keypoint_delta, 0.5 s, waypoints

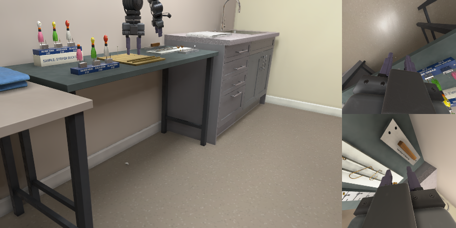R -88 154 2157, 5 85 52, -46 -45 77, 42. L -162 173 1244, 0 100 0, -98 0 -19, 34. Base. Camera 1099, 1 35 94, 100 -3 0

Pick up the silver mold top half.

R439534516572442558530466530 L500500500
